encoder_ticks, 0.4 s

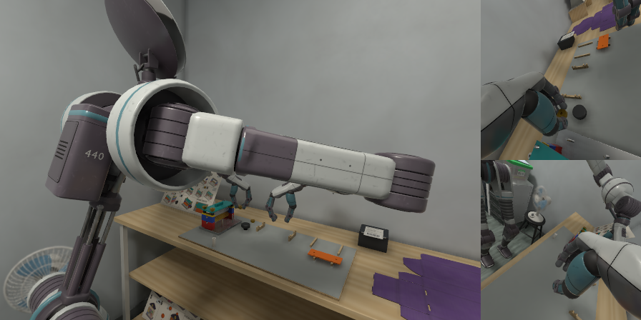R joints 95 51 -86 104 -66 68 112, 594 -135 177, 0 0 -100, -38 93 0, 31, tips 21 32 153, 34 83 155, 9 84 154. L joints 84 57 -81 111 63 -48 17, 678 168 133, 1 0 -100, -75 66 -1, 16, tips 21 -39 153, 34 -75 155, 9 -74 154. Torso joints 511. Camera -242 -659 550, 73 67 -14, 68 -73 4
3125,2634,1064,3233,1294,2818,3326,31,21,32,153,34,83,155,9,84,154,3009,2696,1130,3308,2769,1503,2241,16,21,-39,153,34,-75,155,9,-74,154,511

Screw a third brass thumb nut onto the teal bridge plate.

3125,2634,1064,3233,1294,2818,3326,31,22,32,153,34,83,155,9,83,154,3045,2759,1142,3283,2848,1496,2192,1,22,-46,151,33,-71,154,9,-73,153,511
